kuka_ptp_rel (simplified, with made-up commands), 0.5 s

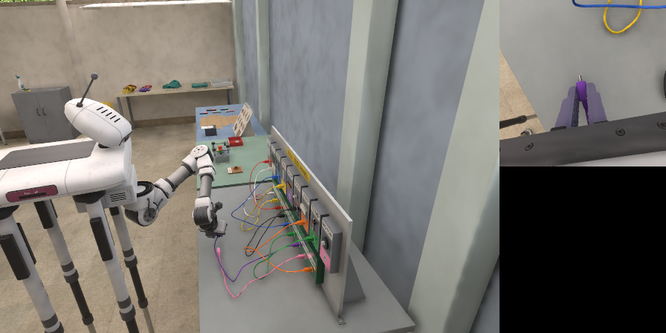R joints -35 111 90 144 87 108 -164, 540 -67 57, 32 50 -81, 84 -54 0, 13. Torso joints 565. Base. Camera 375 -1157 879, 26 87 -42, 95 -30 -4

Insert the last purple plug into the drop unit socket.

PTP_REL {A1 -8.77, A2 3.39, A3 -24.33, A4 -5.43, A5 -6.46, A6 5.51, A7 27.87}
GRIP(0.3)
